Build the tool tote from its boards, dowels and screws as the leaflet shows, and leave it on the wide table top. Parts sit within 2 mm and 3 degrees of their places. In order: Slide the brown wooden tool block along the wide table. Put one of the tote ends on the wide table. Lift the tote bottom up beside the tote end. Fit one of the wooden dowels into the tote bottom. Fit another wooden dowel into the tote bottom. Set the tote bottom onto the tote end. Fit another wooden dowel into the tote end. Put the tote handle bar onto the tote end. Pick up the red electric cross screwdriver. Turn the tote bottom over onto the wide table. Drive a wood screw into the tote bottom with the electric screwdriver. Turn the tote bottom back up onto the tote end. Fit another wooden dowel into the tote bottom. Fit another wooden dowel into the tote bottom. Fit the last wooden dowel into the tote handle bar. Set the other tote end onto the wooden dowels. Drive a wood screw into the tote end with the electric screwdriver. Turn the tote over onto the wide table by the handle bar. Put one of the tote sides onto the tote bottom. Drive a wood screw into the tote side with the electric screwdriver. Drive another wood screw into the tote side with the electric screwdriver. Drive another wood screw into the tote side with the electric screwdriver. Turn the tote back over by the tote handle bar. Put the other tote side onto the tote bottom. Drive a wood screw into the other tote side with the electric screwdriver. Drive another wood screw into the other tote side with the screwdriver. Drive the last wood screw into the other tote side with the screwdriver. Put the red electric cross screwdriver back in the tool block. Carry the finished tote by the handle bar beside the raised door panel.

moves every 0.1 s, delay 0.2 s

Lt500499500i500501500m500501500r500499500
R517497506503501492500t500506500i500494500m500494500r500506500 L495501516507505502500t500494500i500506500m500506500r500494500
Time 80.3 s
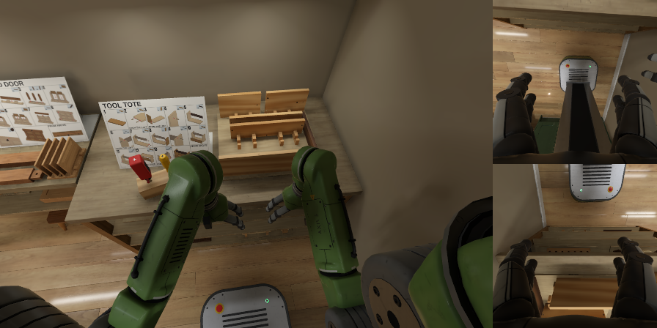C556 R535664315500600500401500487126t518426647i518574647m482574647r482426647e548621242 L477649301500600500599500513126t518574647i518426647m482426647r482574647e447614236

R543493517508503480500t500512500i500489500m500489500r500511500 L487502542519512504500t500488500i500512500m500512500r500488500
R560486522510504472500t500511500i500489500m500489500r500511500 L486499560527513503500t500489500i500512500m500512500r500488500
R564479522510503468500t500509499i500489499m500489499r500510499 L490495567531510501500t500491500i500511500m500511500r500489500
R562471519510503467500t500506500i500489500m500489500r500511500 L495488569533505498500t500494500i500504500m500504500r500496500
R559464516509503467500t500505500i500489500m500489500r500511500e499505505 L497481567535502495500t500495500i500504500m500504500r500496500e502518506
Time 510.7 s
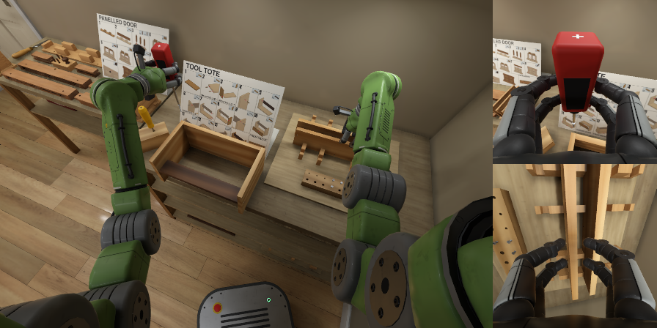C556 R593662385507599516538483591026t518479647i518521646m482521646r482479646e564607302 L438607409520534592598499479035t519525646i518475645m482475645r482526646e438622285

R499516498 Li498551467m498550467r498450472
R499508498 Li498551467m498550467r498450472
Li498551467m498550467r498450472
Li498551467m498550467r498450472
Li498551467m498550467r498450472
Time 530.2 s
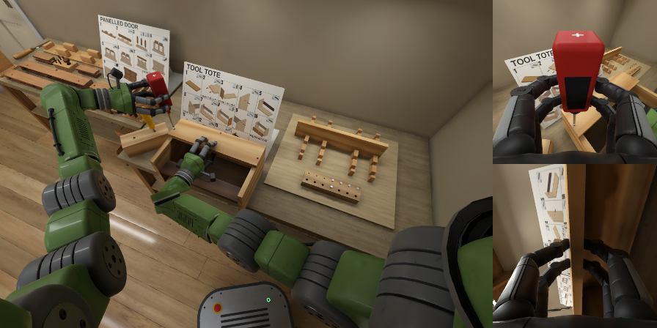C556 R467660377540513591495599488009t518488646i518513645m482513645r482488645e500618282 L432621395583533545548500412034t520525646i518475645m482476644r482526646e416606300

Lt498461479i500550470m500547472r500448467
L502511499
hold
hold
L502511499
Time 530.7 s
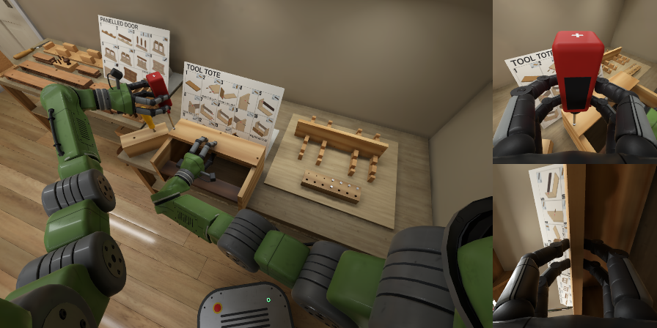C556 R467660377540513591495599488009t518488646i518513645m482513645r482488645e500618282 L432621396583533545548500412034t519525646i518475645m482476644r482526646e416605300

hold
L502511499
hold
L502512499
hold
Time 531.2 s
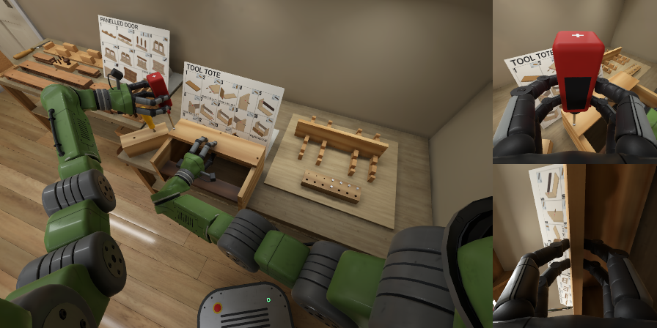C556 R467660377540513591495599488009t518488646i518513645m482513645r482488645e500618282 L432622396583533545548499412034t519525646i518475645m482476644r482526646e416606300

hold
hold
L502512500
hold
L502512499
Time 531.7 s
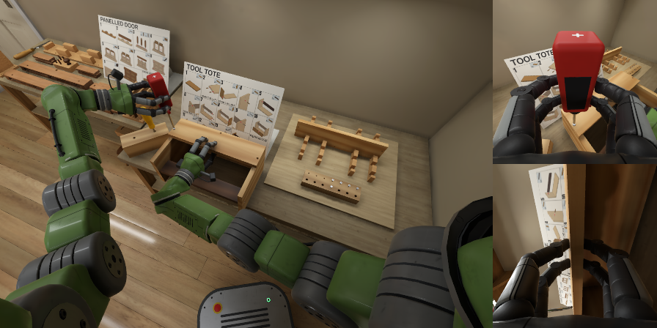C556 R467660377540513591495599488009t518488646i518513645m482513645r482488645e500618282 L432622396583533545548499412034t519525646i518475645m482476644r482526646e416606300

hold
hold
L502512499
hold
L502512499
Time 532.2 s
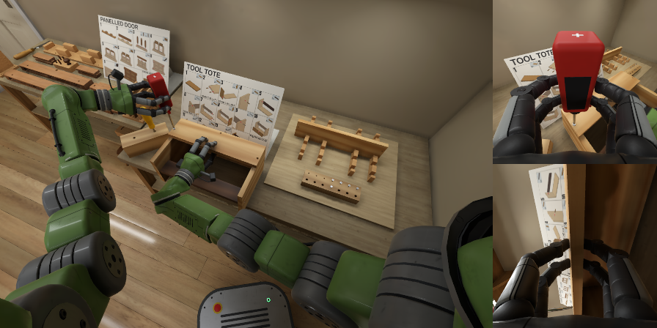C556 R467660377540513591495599488009t518488646i518513645m482513645r482488645e500618282 L432622396583533545548499412034t519525646i518475645m482476644r482526646e416606300

hold
L502513499
hold
hold
Rt501534479i500453463r500546464
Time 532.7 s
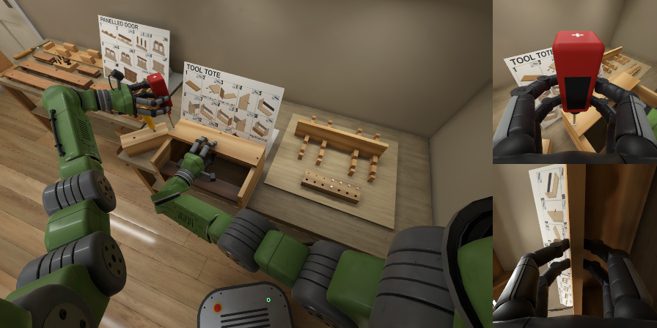C556 R467660377540513591495599488009t518488646i518513645m482513645r482488645e500618282 L432622396583533545548499412034t519525646i518475645m482476644r482526646e416606300

L502513499
hold
L502513499
hold
L502513499
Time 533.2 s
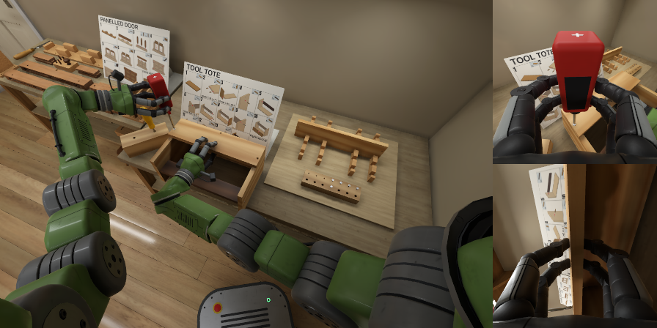C556 R467660377540513591496599488009t519488646i518513645m482513645r482488645e500618282 L432623396583533545548499412034t519525646i518475645m482476644r482526646e416606300

hold
L502514499
hold
hold
hold
